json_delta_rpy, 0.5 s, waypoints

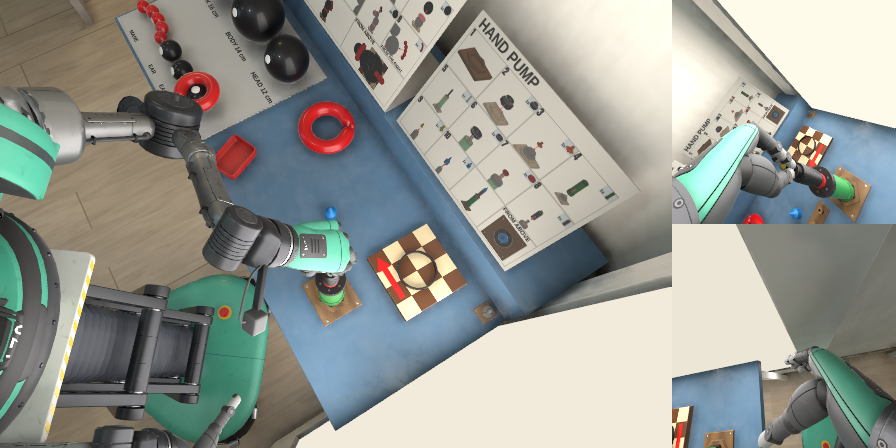R 321 -115 941, 52 55 -65, 21 -82 -53, 96, tips 15 -12 123, 21 106 124, 4 106 125, -13 107 122, -28 104 102. L 449 160 1061, 5 7 -100, -99 -16 -6, 0, tips 15 -37 124, 23 -48 125, 7 -56 126, -10 -41 59, -21 -41 54. Camera 474 12 1759, -3 30 -95, 100 10 0

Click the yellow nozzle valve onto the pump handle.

{"right": {"position": {"x": 0.1, "y": 0.0, "z": -0.1}, "thumb": {"thumb_x": -0.1, "thumb_y": 0.0, "thumb_z": 0.0}}, "left": {"position": {"x": 0.5, "y": -0.2, "z": -5.4}, "rotation": {"roll": 0.0, "pitch": -0.1, "yaw": 0.0}, "thumb": {"thumb_x": 0.7, "thumb_y": -4.2, "thumb_z": -0.8}, "index": {"index_x": -0.3, "index_y": 1.0, "index_z": -0.4}, "middle": {"middle_x": -0.7, "middle_y": 4.2, "middle_z": -2.3}, "ring": {"ring_x": -0.1, "ring_y": 0.1, "ring_z": -0.6}, "little": {"little_x": 0.9, "little_y": 0.8, "little_z": 0.9}}}
